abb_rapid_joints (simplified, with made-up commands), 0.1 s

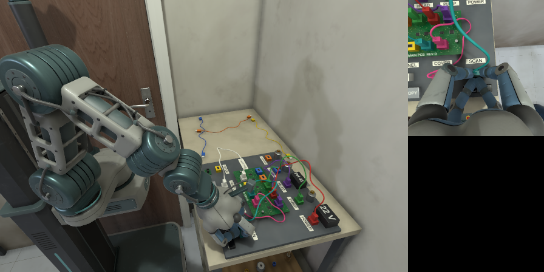R joints 102 -76 11 126 -11 17 118, 424 -291 39, 46 -2 -89, -67 -66 -33, 7, tips 0 -18 155, 21 0 157, 0 8 152, -10 0 152. Torso joints 544. Base. Camera 295 -598 562, 14 82 -56, 98 -20 -5
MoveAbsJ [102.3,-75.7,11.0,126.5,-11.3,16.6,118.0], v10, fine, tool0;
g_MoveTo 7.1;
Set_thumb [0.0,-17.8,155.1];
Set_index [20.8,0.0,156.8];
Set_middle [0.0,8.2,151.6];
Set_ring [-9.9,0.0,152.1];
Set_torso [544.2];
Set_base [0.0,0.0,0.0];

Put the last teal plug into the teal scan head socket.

MoveAbsJ [103.1,-73.6,12.0,124.6,-15.1,18.9,111.8], v100, fine, tool0;
g_MoveTo 0.0;
Set_thumb [1.0,-4.1,148.1];
Set_index [-5.6,4.0,141.5];
Set_middle [0.0,-4.9,142.5];
Set_ring [4.1,0.0,143.1];
